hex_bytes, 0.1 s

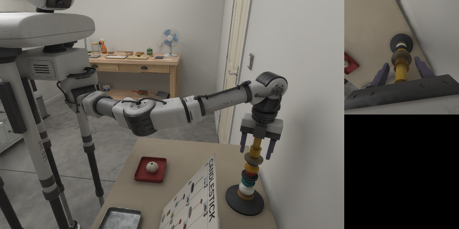R 270 395 530, 0 100 0, 89 0 -45, 70. Base. Camera 617, 0 44 90, 100 0 0

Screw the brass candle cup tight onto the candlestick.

8067FF7DC8008008005D4800800800
